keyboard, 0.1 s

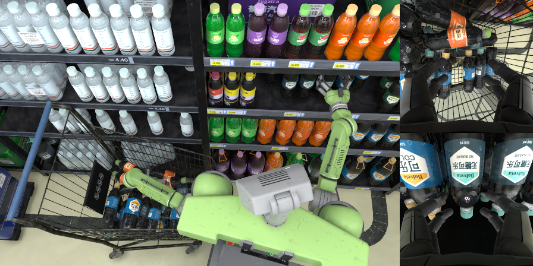R 495 1209 898, -1 0 100, -100 0 -1, 71, tips 19 -43 146, 18 44 146, -18 36 146, -18 -36 146. L -301 1696 580, 31 94 14, 95 -30 -9, 77, tips 18 48 146, 18 -45 147, -18 -46 147, -18 44 147. Base. Camera 2432, -5 88 47, 100 5 0

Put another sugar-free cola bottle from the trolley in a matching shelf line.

R> a3 r1 s20 x3 thumb 0 2 0 index 0 -2 0 L> d5 f22 s5 k2 l1 x15 thumb 0 -4 0 index 0 12 -2 middle 0 11 -2 ring 0 -11 -2
